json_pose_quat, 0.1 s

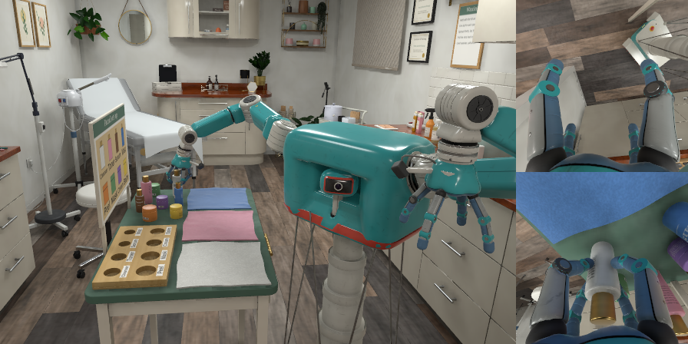R 207 -744 884, 13 -22 -97, 96 -22 18, 37, tips 0 -24 123, 26 0 123, 0 26 123, -25 0 123. L 373 443 1136, 0 -1 -100, 0 -100 1, 126, tips 0 73 123, 73 0 123, 0 -73 123, -73 0 123. Base. Camera 1033 704 1426, -64 -72 -29, -75 66 2
{"right": {"position": [0.207, -0.744, 0.884], "rotation": [0.130, 0.782, 0.610, -0.017], "gripper": 0.037, "thumb": [0.000, -0.024, 0.123], "index": [0.026, 0.000, 0.123], "middle": [0.000, 0.026, 0.123], "ring": [-0.025, 0.000, 0.123]}, "left": {"position": [0.373, 0.443, 1.136], "rotation": [0.003, 1.000, 0.000, 0.000], "gripper": 0.126, "thumb": [0.000, 0.073, 0.123], "index": [0.073, 0.000, 0.123], "middle": [0.000, -0.073, 0.123], "ring": [-0.073, 0.000, 0.123]}, "base": [0.000, 0.000, 0.000]}

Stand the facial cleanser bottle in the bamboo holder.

{"right": {"position": [0.207, -0.744, 0.889], "rotation": [0.131, 0.782, 0.610, -0.017], "gripper": 0.023, "thumb": [0.000, -0.013, 0.118], "index": [0.010, 0.000, 0.116], "middle": [0.000, 0.010, 0.116], "ring": [-0.010, 0.000, 0.117]}}
